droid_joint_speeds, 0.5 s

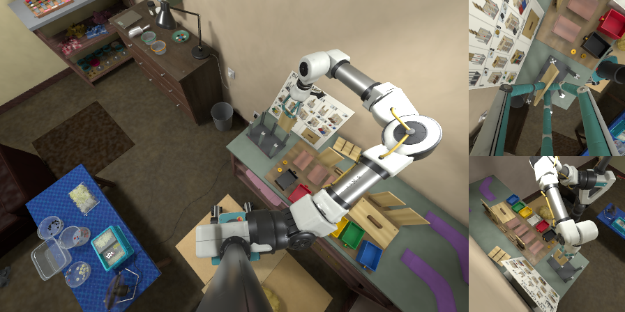R joints -32 136 25 86 -52 77 69, 556 -341 305, 0 0 -100, -60 80 -1, 1, tips 0 -10 199, 4 4 198, -3 3 199. Torso joints 351. Base. Camera 75 -25 1053, 36 -2 -93, -9 -100 -1

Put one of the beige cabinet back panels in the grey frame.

[-0.12, -0.03, -0.04, 0.09, -0.07, -0.19, -0.01, 0.90, 0.000, 0.000, 0.000, 0.000, 0.000, 0.000, 0.000, 0.000, 0.000, 0.000, 0.000, 0.000, 0.000]
